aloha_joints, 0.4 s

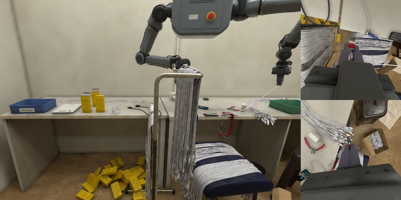R joints 86 115 -123 109 -46 -18 -57, 186 -630 281, 12 -17 -98, -71 -71 4, 4. L joints 22 31 -116 126 -19 -97 146, 30 83 207, 20 5 -98, 26 -97 1, 15. Torso joints 643. Base. Camera -1056 91 440, 95 19 -27, 20 -98 2
[0.385, 0.536, -2.023, 2.201, -0.336, -1.694, 2.548, 0.16, 1.507, 2.010, -2.145, 1.907, -0.805, -0.316, -0.989, 0.04, 0.643, 0.000, 0.000, 0.000]

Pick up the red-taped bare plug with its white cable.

[0.368, 0.390, -2.143, 2.059, -0.338, -1.696, 2.689, 0.00, 1.444, 2.026, -2.299, 2.017, -0.631, -0.367, -1.233, 0.00, 0.643, 0.000, 0.000, 0.000]
